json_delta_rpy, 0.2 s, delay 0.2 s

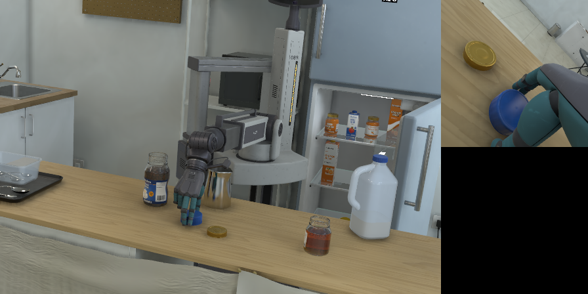R 563 -496 17, 0 0 -100, 77 -64 0, 82, tips 15 -1 122, 24 96 121, 7 96 123, -9 31 78, -19 32 71. Camera 2077 -1174 670, -87 43 -25, 43 90 8

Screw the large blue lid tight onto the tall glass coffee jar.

{"arm": {"rotation": {"roll": 0.7, "pitch": 0.0, "yaw": 0.0}, "grip": 0.82, "thumb": {"thumb_x": -0.1, "thumb_y": 3.6, "thumb_z": -0.3}, "index": {"index_x": 0.0, "index_y": -3.9, "index_z": 1.4}, "middle": {"middle_x": -0.1, "middle_y": -4.0, "middle_z": 0.0}}}
